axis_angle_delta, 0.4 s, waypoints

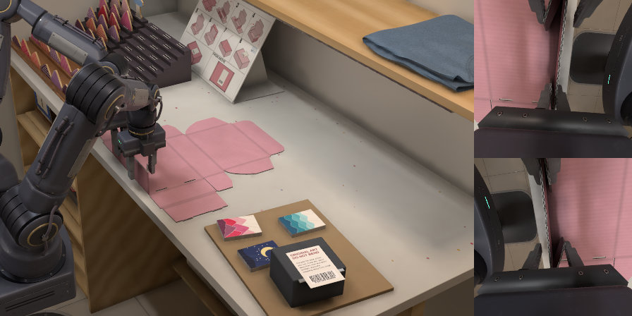R 386 -64 41, 0 10 -99, 100 -1 0, 45. L 387 60 40, 0 -10 -99, -100 1 0, 11. Base. Camera -262 -1525 1043, 46 72 -52, 85 -53 2

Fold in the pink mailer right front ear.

right position: 0.0 0.0 0.0; rotation: 0.03 1.00 0.00 0.1; gripper: 3.5
left position: 0.0 0.0 0.0; rotation: 0.02 0.99 -0.17 0.1; gripper: 0.9
base: 0.0 0.0 0.0
